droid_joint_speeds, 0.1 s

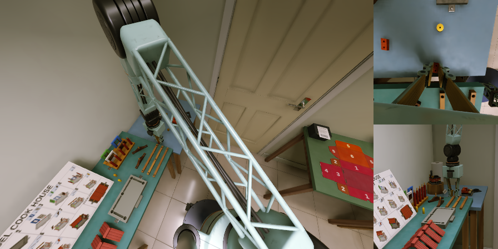R joints -57 62 108 0 11 -114, 423 605 27, 0 -1 -100, -16 -99 1, 17. Torso joints 255. Camera 47 235 944, 53 20 -82, 35 -94 0

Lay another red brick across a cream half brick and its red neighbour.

[0.00, 0.00, 0.00, 0.00, 0.00, 0.00, 0.95, 0.000]
